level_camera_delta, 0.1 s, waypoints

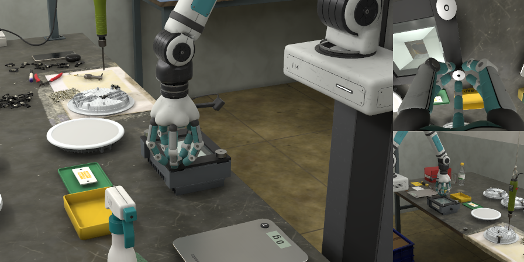R -47 624 1316, 0 100 0, -63 0 -77, 34, tips 0 -25 146, 24 -8 147, 15 20 146, -15 20 147, -24 -8 147. Camera 716, 0 39 92, 100 0 0

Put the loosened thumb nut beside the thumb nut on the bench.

R501500500500529500499t500500500i500500500m500500500r499501499l501499500
